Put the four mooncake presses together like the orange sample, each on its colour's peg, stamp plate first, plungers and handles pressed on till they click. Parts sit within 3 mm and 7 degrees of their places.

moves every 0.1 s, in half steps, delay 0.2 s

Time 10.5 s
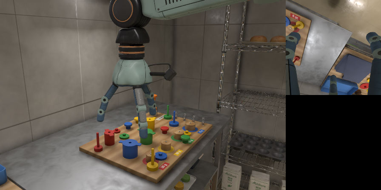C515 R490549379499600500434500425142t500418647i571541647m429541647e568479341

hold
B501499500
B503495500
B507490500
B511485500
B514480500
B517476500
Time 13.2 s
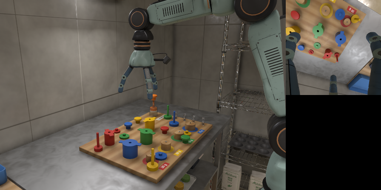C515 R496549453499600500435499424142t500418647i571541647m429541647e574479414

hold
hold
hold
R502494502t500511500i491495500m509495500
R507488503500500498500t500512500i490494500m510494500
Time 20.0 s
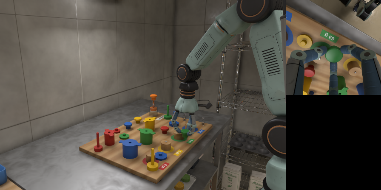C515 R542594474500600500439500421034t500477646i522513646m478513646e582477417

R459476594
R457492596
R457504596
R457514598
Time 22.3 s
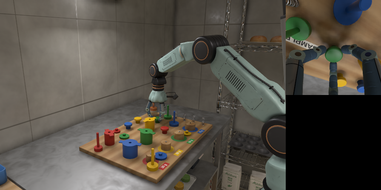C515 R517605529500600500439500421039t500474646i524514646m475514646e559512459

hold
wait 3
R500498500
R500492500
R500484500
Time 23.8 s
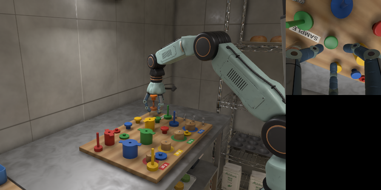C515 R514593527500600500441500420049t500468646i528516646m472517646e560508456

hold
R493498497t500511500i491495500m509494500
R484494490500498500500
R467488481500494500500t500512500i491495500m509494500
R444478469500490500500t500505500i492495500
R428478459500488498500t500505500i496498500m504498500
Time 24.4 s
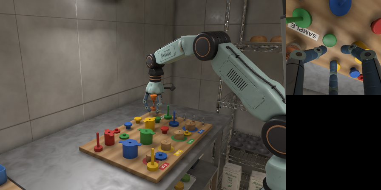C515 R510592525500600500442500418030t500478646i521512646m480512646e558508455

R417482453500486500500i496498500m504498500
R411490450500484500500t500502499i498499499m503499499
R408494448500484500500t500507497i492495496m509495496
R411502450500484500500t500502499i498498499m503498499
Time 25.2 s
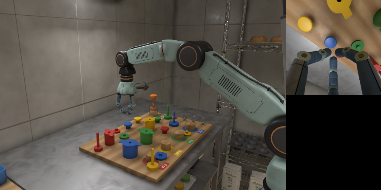C515 R477589505501600500460500408008t500488644i510506644m490506644e543516449

R465530481500494500500
R487522494t500497501
R498508498500498502500
hold
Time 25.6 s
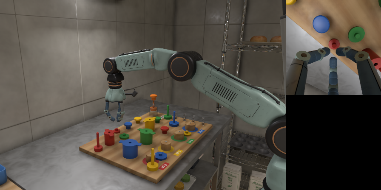C515 R466596498501600500466500406017t500483647i514508646m486508646e535525447

R500500500
hold
R500504500
R502512498
R502522498
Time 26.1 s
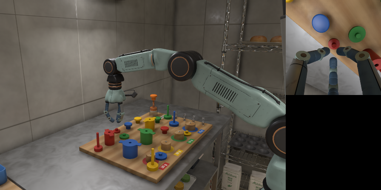C515 R466596498500600500467500406018t500483646i514508646m485508647e535525447

R500530498
R500536500
R500534500
R500528500
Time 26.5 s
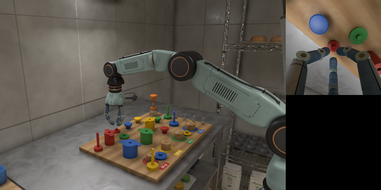C515 R466600498500600500467500406018t500483646i514508646m485508647e535525447

R500518500
R500510500
hold
hold
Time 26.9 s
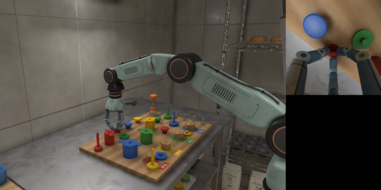C515 R466606498500600500467500406018t500483646i514508646m485508647e535527447

Rt500505500i497498500m504498500
hold
Rt500505500i496498500m504498500
Rt500499500i500501500m505497500
Rt500502499i498499499m502499499
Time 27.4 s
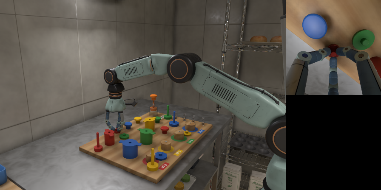C515 R466606498500600500466500406012t500486647i513507647m488507647e535527447

Rt500505497i494496496m506496496
Rt500508497i491495496m506496496
Ri492495496
R500498500
R500486500t500506497
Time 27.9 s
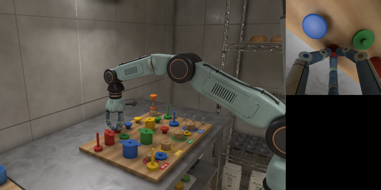C515 R466607498500600500466500406010t500487646i512507646m490506646e535527447

R501470496m507496496
R513452478
R525442457
R540444435
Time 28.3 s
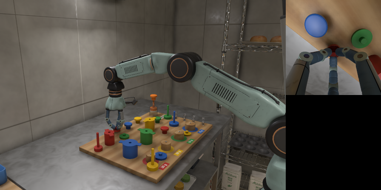C515 R466602497500600500466500406010t500488646i512507646m490506646e536522446

R550458419i492494496
R552470408t500507496i491494495m508496495
R552476406t500508496i490493494m509495495
R554484408
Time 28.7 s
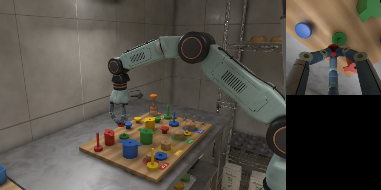C515 R474593485500600501467500406010t500487646i512507646m490506646e544506438

R554490408
R554494408
R554498408
R554504406
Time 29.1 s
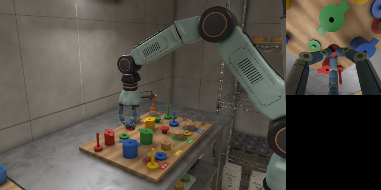C515 R486589465499600501466501406009t500488646i512507646m490506646e556491426

R552510408
R549518415
R543526428
R527530453
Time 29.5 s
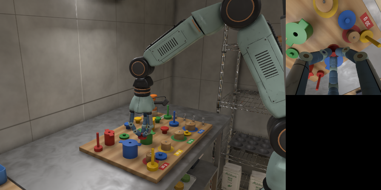C515 R499590443499600501466501406009t500488646i512507646m490506646e569480415

R511528478
R503518495
hold
R500500500
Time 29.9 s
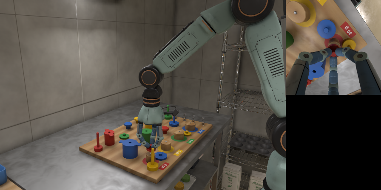C515 R504595434500600500466500406009t500488646i512507646m490506646e570480414

hold
hold
hold
hold
R498504498
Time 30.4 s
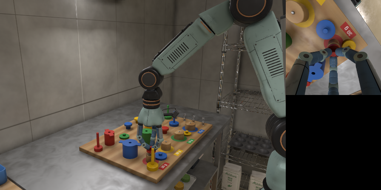C515 R504596434500600500466500406009t500488646i512507646m490506646e570480414

R496506499
R498508500
R500510500
R500512500
R500508500
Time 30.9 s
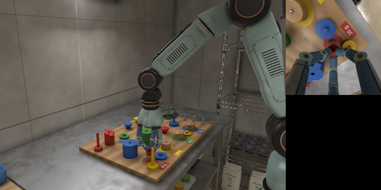C515 R504597434500600500466500406009t500488646i512507646m490506646e569480414

hold
Ri490492494
hold
hold
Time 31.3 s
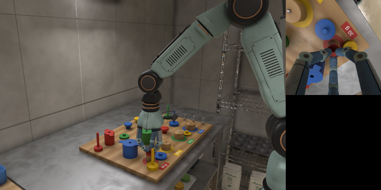C515 R504599434500600500466500406009t500488646i512507646m490506646e568481414

Rt500504498i495496497m504497498
Rt500501500i499500500m500500501
Rt500498500i502501500m498501500
Rt500496500i504502500m497502500
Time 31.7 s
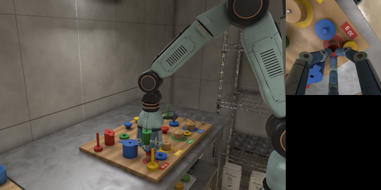C515 R504599434500600500466500406009t500487646i512506646m490506646e568481414

Rm497502499
Rt500497500
Rt500498500i501501500m497502500
Rt500498500
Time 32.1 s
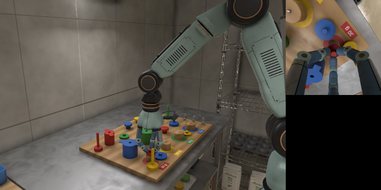C515 R504599434500600500466500406016t500484646i515508646m487507646e568481414

hold
Rm498501500
R500492500
R500482500
R497466507500502500500
R490448516500504500500
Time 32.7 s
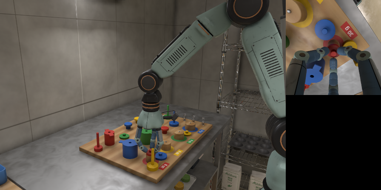C515 R504598434500600500466500406022t500481646i516509646m484510646e569480414

R478444538500508500500
R464458565500512500500
R455476584500516500500
R450488593500518500500
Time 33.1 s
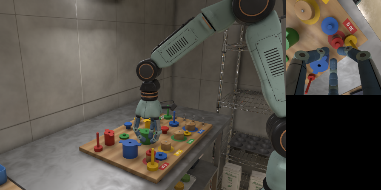C515 R501588438500600500463500407022t500481646i516509646m483510646e571480414

R450498591500520500500
R450506591500520500500
R450514591502520500500
R450520591502520502500
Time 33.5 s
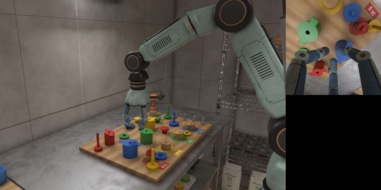C515 R489585459500600499450499414022t500481646i516509646m483510646e558488424

R453530585502518502500
R459542573502514502500
R470544553502510500500
R484538529500508500500
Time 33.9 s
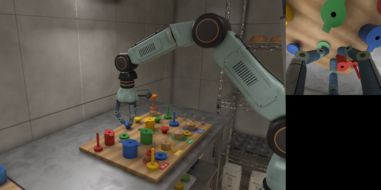C515 R480589476500600499439500420022t500481646i516509646m483510646e549498432

R496524511500504502500
R500510502
hold
hold
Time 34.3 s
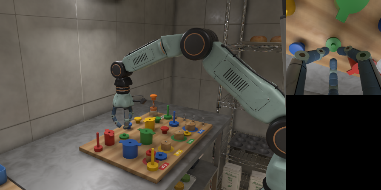C515 R476597484500600499435500424022t500481646i516509646m483510646e544506438

R500510498
R500522498
R500534500
R500538500
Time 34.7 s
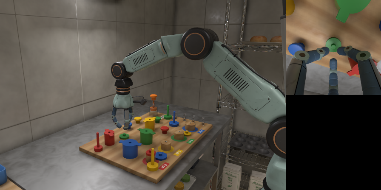C515 R476598484500600500435500424022t500481646i516509646m483510646e544506438

R502530500
R500520500
hold
hold
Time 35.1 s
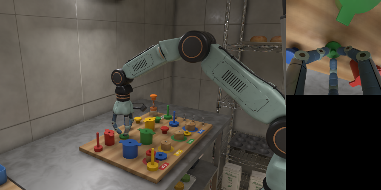C515 R476605484500600500435500424022t500481646i516509646m483510646e542508439

hold
Rt500504500i496498500m503498500
hold
Rt500504500
Rt500504500i496498500m503498500
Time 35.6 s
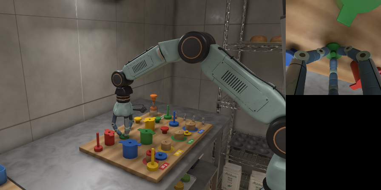C515 R476606484500600500435500424021t500482646i516509646m484510646e542509439

Rt500504500i496498500m503498500
Rt500504500m503498500
Rt500501500i499499500m501500500
Rt500503498i495497497m505497498
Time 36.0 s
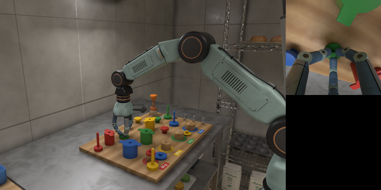C515 R476606484500600500435500424012t500487647i512507647m487508646e542509439

Rt500507496i491494494m509495495
Rt500509495i489493493m511494493
Rm510494494
R500488500
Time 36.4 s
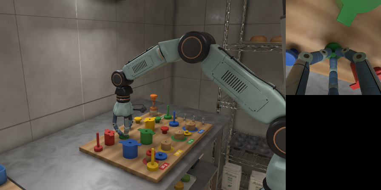C515 R476606484500600500435500424010t500487646i511506646m488507646e542509439

R502472500t500506497i492495495m507496496
R510448500t500505498i493496497m506497497
R520430501
R544426497
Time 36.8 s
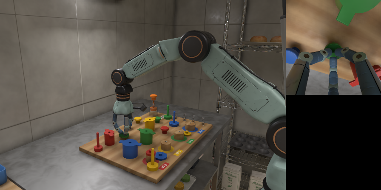C515 R476604484500600500435500424009t500488646i510506646m488507646e543508439

R566432497i493496496m506496497
R585448496
R595464497t500506497i492495495m507496496
R599482496t500507496i491495494m508495495
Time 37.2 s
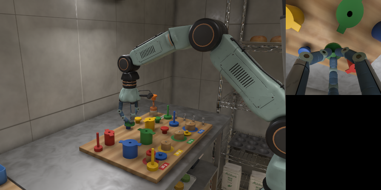C515 R485589483499600500435500424010t500488646i511506647m488507646e552498435

R601492496t500508496i490494494m510495495
R603502495
R601510496
R599518496m509494495
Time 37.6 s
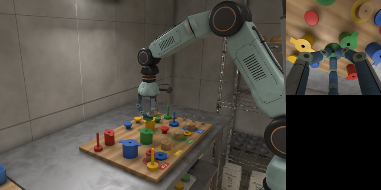C515 R506584483499600500435499424009t500488646i510506646m488507646e565487429

R595526497
R585536496
R570542497
R542538497
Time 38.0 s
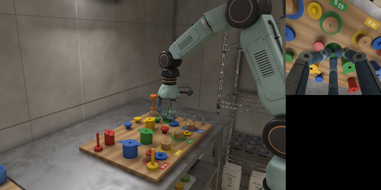C515 R527587483499600500435499424009t500488646i510506646m488507646e575481424

R518530499t500505498i494497497m506497497
R504516499
hold
hold
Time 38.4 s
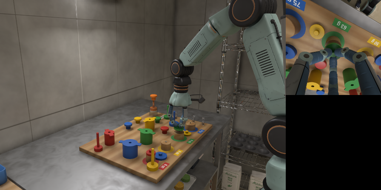C515 R538596482500600500435500424009t500488646i510506646m488507646e577481425

hold
R500502500
R500504500
R502506500
R502508498
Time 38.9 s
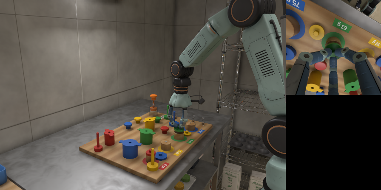C515 R538596482500600500435500424010t500488646i510506646m488507646e577481425

R500510498
R500512500
R500508502
hold
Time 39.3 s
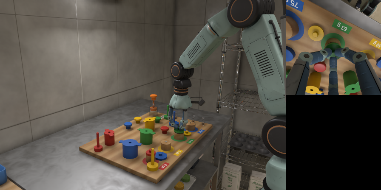C515 R538598482500600500435500424010t500488646i510506646m488507646e576481425

R500502500t500506497i494496496m507496496
Ri493495496m507495496
Rt500507497m508495496
R500500500t500508496i491494495m510494495
R500498500
hold
Rt500505498i494497498m506496497
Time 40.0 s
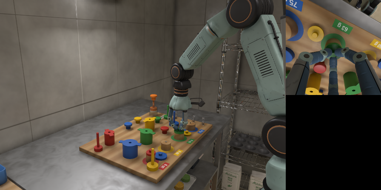C515 R538599482500600500435500424009t500488646i510506646m488507646e576481426

hold
Ri494497497
hold
Rt500503498i497498498m503498498
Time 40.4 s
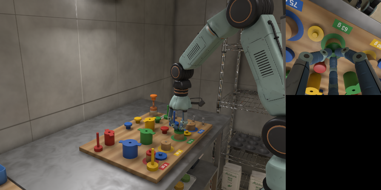C515 R538599482500600500435500424010t500488646i510506646m488507646e576481426

Rt500500499i500500501m501500500
Rt500498500i502501500m498501500
Rt500496500i504502500m496502500
Rt500496500
Rt500496500i504502500
Ri503502500m499501500
hold
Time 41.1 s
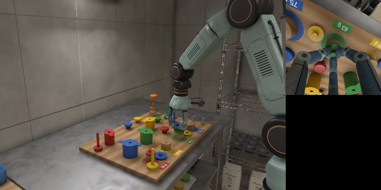C515 R538599482500600500435500424017t500484646i513507646m485508646e576481426

Rt500499500
R500498500
R500492500
R500482500
R507474507500504500500
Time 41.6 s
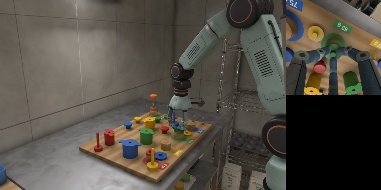C515 R538598482500600500435500424022t500481646i516509646m484509646e576481426

R521468519500510500500
R535480531500518500500
R547504541500526500500
R545522539500524500500
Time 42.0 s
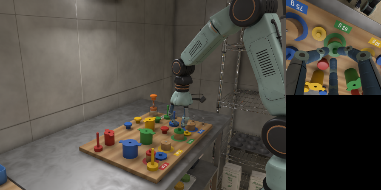C515 R540593484500600500432500427022t500481646i516509646m484509646e578480424

R526526524500516500500
R510520509500508498500
R502510502502504498500
hold
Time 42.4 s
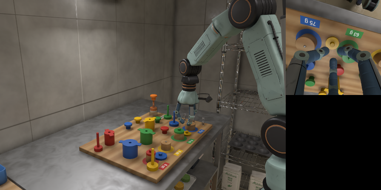C515 R548597492500600499421499439022t500481646i516509646m484509646e578482429

hold
R500510500
R502522500
R502534500
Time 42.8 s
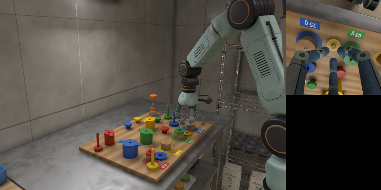C515 R548597492500600500420500440022t500481646i516509646m484509646e578482429

R500538500
R498530500
R500518500
R500510500
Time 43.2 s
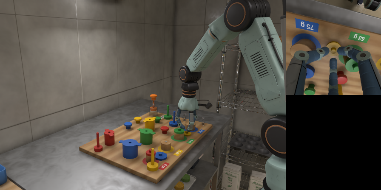C515 R549604492500600500420500440022t500481646i516509646m484509646e576484432

hold
hold
hold
Rt500504500i496498500m504498500
